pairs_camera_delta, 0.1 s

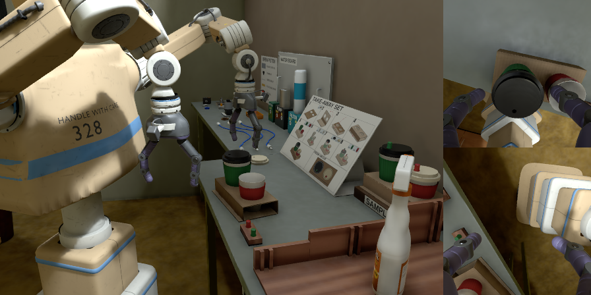R -110 67 781, 2 95 31, -97 -6 23, 88, tips 0 -53 146, 0 52 146. L 70 -23 1097, 1 96 29, 58 23 -78, 81, tips 0 50 146, 0 -48 147. Base. Camera 487, -2 -95 -30

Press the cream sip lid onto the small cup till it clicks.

R: position x=+0 y=+0 z=+0 rotation rx=+0.0 ry=+0.0 rz=+0.1 grip=+1 thumb thumb_x=+0 thumb_y=+0 thumb_z=+0 index index_x=+0 index_y=+0 index_z=+0 | L: position x=+14 y=+4 z=+58 rotation rx=+0.5 ry=-2.7 rz=-1.3 grip=-1 thumb thumb_x=+0 thumb_y=+1 thumb_z=+0 index index_x=+0 index_y=+2 index_z=+0 | base forward=+0 left=+0 turn_left=+0.0
